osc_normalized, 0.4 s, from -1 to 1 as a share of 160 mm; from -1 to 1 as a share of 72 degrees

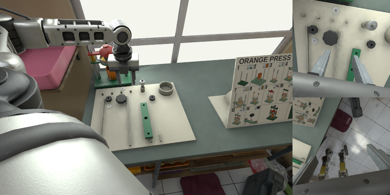R 505 -211 407, 0 0 -100, 0 -100 0, 110. L 377 409 151, 2 2 -100, 70 -71 0, 49. Base. Head 41 48. Camera 99 52 540, 50 44 -74, 66 -75 0

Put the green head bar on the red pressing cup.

[0.000, 0.000, 0.000, 0.000, 0.000, 0.000, -1.00, -0.093, -0.531, -0.245, -0.038, 0.035, 0.048, 0.12, 0.000, 0.000, 0.000, 0.000, 0.000]
